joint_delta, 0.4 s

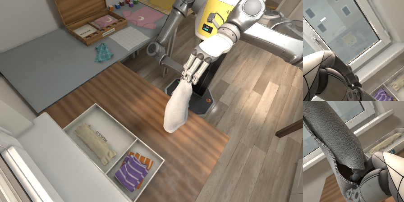R joints 44 13 -63 100 -20 -67 144, 655 152 142, 48 78 -39, 85 -52 2, 0, tips 18 46 133, 26 59 136, 6 60 135, -11 54 131. L joints 89 59 -63 113 50 -75 72, 724 131 420, 36 -5 -93, -93 10 -37, 0, tips 17 -43 134, 25 -58 135, 6 -58 135, -11 -53 132. Torso joints 681. Base. Camera 1077 235 774, -46 -32 -83, -63 77 6

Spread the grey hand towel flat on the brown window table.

R501538497577546447441500t503525488i496483493m500491496r500501500 L506454483460479467538500t501487495i498507497m500502498r500500500 B500500500
